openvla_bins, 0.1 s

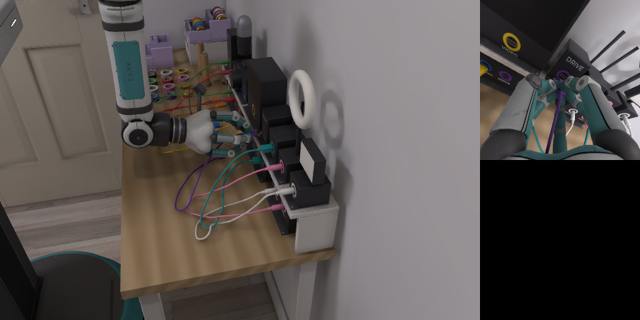R 16 -60 976, 95 4 30, 15 81 -57, 8, tips 0 -14 143, 11 -4 142, 7 11 143, -5 7 141, -8 -3 141. Base. Camera 682, -2 -80 -60

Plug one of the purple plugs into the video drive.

129 128 128 128 128 128 42 128 128 128 128 128 128 128 128 128 128 128 128 128 128 128 128 128 128
